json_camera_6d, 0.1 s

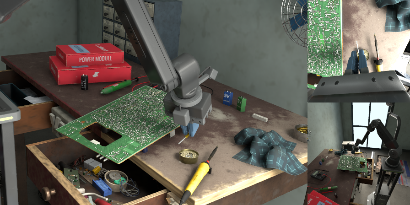R 89 59 999, 15 70 70, 89 22 -41, 6. Camera 489, 6 -93 -36
{"arm": {"position": [0.089, 0.059, 0.999], "rotation": [0.440, -0.679, 0.588, 0.886, 0.221, -0.408], "gripper": 0.006}}

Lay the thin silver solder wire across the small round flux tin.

{"arm": {"position": [0.093, 0.083, 1.007], "rotation": [0.440, -0.679, 0.588, 0.886, 0.218, -0.410], "gripper": 0.005}}
